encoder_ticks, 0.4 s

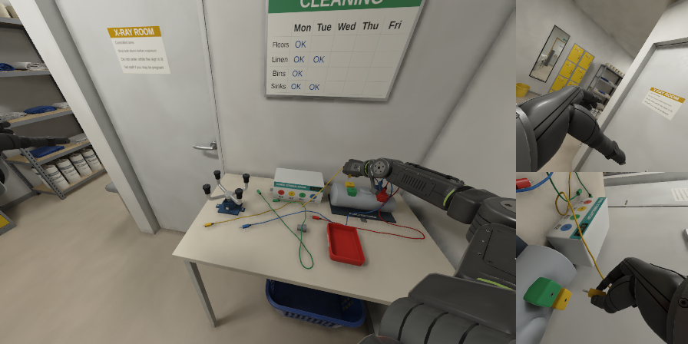R joints -45 88 34 72 103 -21 -74, 500 -700 180, 38 -64 -66, 87 50 1, 2, tips 13 29 104, 13 48 106, 6 38 52, -9 36 47, -18 35 43. L joints 121 55 -101 125 23 -75 161, 579 174 494, 86 -48 -18, -51 -83 -23, 81, tips 13 10 103, 18 -89 104, 3 -89 105, -11 -90 102, -24 -88 86. Torso joints 773. Base. Head -28 33. Camera 132 -44 604, 74 -39 -55, -47 -88 0
1536,3050,2438,2867,3222,1805,1203,2,13,29,104,13,48,106,6,38,52,-9,36,47,-18,35,43,3419,2672,904,3469,2315,1189,3878,81,13,10,103,18,-89,104,3,-89,105,-11,-90,102,-24,-88,86,773,0,0,2048,1730,2423

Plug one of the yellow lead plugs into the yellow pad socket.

1370,3144,2442,2737,3655,1876,868,0,16,48,97,17,29,98,6,38,52,-9,37,47,-18,34,43,3420,2673,904,3470,2315,1189,3878,81,13,10,103,18,-89,104,3,-89,105,-11,-90,102,-24,-88,86,774,0,0,2048,1732,2425
